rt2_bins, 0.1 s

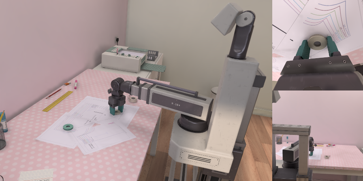R 507 -113 16, 0 0 -100, -55 -83 0, 53. Camera 144 1109 724, 18 -90 -40, -97 -23 8

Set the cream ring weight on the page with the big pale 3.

0 128 128 128 128 128 128 74
